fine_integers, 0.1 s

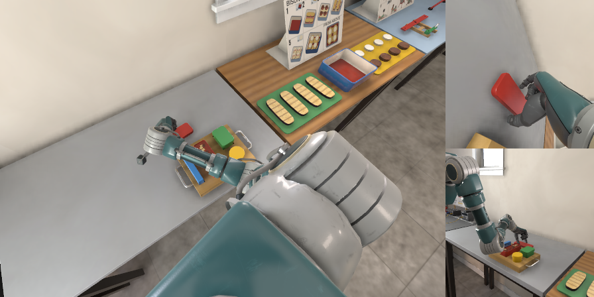R 537 -199 17, -5 -48 -88, 100 -10 0, 48, tips 15 3 124, 15 89 125, 6 43 74, -10 40 66, -21 39 60. Base. Camera 99 -48 687, 33 -33 -88, -70 -71 0
53721,-19895,1745,20438,18495,-5258,4809,1514,332,12431,1544,8949,12498,608,4332,7375,-964,3983,6603,-2106,3873,5979,0,0,0

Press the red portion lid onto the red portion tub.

53740,-19917,1577,20440,18498,-5243,4226,1514,732,12431,1544,8349,12498,610,4401,7314,-968,3979,6589,-2082,3867,5985,1,4,0
